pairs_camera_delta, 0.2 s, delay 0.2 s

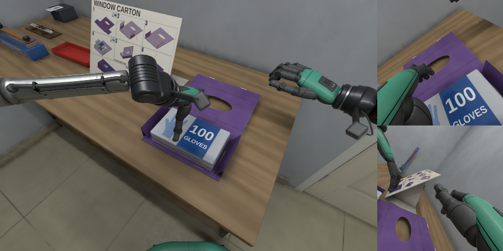R 251 -89 502, -49 11 87, -55 -81 -20, 0, tips 62 97 79, 23 83 107, 4 88 114, -14 83 108, -33 73 93. L 9 -13 493, 9 67 74, -53 66 -53, 96, tips 15 31 111, 21 -124 112, 4 -125 113, -13 -125 109, -29 -121 89. Base. Head 0 44. Camera 478, 0 -63 -78

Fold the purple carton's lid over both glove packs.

R: position x=-3 y=-2 z=+4 rotation rx=-0.5 ry=+0.6 rz=+0.8 thumb thumb_x=+2 thumb_y=-2 thumb_z=+0 index index_x=+0 index_y=-3 index_z=-2 middle middle_x=+0 middle_y=-4 middle_z=-2 ring ring_x=+0 ring_y=-4 ring_z=-2 little little_x=+1 little_y=-5 little_z=-2 | L: position x=-3 y=+0 z=-1 rotation rx=+0.5 ry=+0.6 rz=+0.8 thumb thumb_x=+0 thumb_y=-8 thumb_z=+6 index index_x=+0 index_y=+10 index_z=+8 middle middle_x=+0 middle_y=+10 middle_z=+8 ring ring_x=+0 ring_y=+9 ring_z=+7 little little_x=+1 little_y=+8 little_z=+7 | base forward=+0 left=+0 turn_left=+0.0
